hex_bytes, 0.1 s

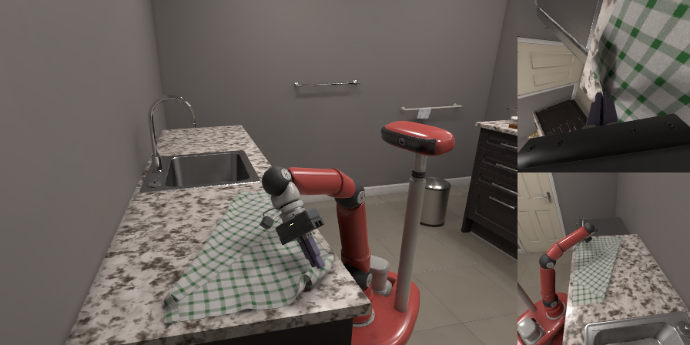R 125 465 669, 39 74 -54, -65 64 41, 2. Camera 1415, -1 33 94, 100 3 0

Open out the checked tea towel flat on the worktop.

8227C077F805862805FFF
